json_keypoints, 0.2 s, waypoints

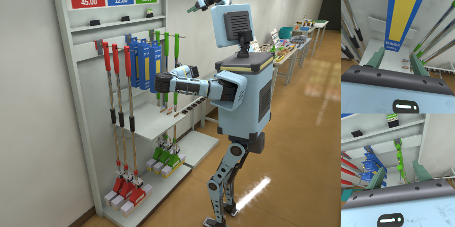R 486 -191 803, 87 5 -50, 5 -100 -1, 76. L 471 92 376, 90 -8 -43, -7 -100 5, 70. Base. Camera -458 1434 961, 50 -73 -46, -82 -57 0
{"right": {"points": [381.9, -196.6, 862.4, 483.3, -142.6, 803.1, 488.5, -238.7, 802.5]}, "left": {"points": [363.3, 101.8, 427.5, 467.9, 46.8, 377.9, 474.1, 136.7, 373.2]}, "base": [0.0, 0.0, 0.000]}

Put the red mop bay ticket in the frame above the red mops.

{"right": {"points": [381.5, -196.8, 862.9, 483.0, -142.7, 803.7, 488.2, -238.8, 803.1]}, "left": {"points": [366.7, 92.4, 373.4, 472.9, 38.1, 326.4, 478.4, 128.0, 321.6]}, "base": [-0.1, 0.0, 0.000]}
